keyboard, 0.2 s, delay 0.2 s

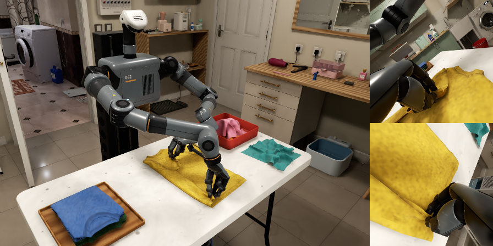R 128 707 852, -22 86 -45, 76 44 48, 0, tips 17 41 122, 24 56 124, 6 55 123, -14 43 56. L -28 702 1108, -40 88 -25, 75 47 46, 0, tips 18 -43 121, 24 -58 124, 6 -55 123, -14 -43 57. Base. Camera 735, 2 43 90, 100 -4 0

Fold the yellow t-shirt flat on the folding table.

L> d2 f1 w2
